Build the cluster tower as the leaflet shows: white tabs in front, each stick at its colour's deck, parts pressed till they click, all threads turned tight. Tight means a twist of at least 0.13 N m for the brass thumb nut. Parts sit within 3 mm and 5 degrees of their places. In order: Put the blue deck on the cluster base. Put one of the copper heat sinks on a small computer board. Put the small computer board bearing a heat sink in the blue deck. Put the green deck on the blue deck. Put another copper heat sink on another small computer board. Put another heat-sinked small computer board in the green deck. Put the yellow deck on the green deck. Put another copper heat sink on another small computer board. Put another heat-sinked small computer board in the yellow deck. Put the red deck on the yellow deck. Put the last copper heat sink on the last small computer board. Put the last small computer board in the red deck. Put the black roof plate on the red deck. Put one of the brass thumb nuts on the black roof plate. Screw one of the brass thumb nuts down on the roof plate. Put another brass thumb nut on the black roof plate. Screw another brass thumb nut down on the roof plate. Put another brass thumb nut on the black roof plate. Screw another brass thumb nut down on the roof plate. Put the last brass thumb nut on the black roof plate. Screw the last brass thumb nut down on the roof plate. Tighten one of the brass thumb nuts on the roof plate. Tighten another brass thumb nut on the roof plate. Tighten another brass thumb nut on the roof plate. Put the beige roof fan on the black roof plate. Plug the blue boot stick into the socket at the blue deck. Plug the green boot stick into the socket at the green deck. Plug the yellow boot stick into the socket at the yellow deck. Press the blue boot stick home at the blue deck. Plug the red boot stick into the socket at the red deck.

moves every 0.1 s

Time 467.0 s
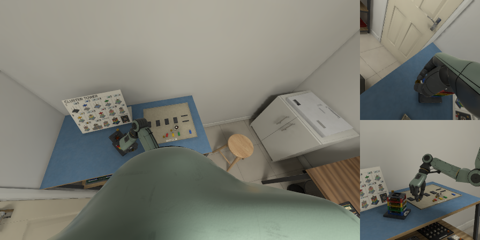C558 R416705317500600501410500456003t520542649i522573650m508554575r486551567e487666262

R479453505499489499500
R471460507499488500500
R463469508499488500500
R457486509499489500500
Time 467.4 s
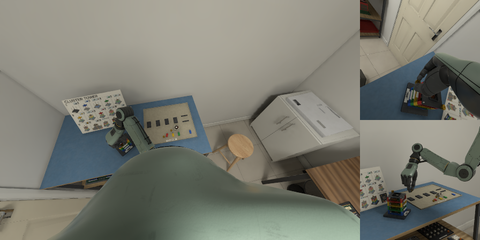C558 R403690320500600501420500440003t520542649i522573650m508554575r486551567e475660275

R455501510500490500500
R465511508500493500500
R479514504500496501500
R492510501
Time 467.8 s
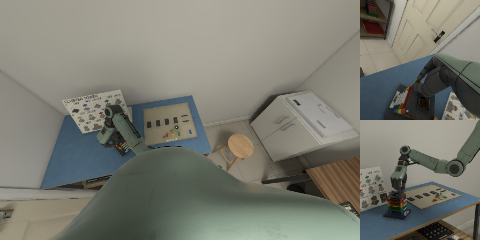C558 R390694322501600500426500433003t520542649i522573650m508554575r486551567e465654283

R498503501
hold
hold
hold
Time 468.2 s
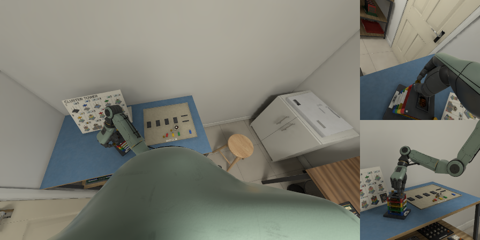C558 R389695323500600500426500433003t520542649i522573650m508554575r486551567e464654283

hold
hold
hold
hold
hold
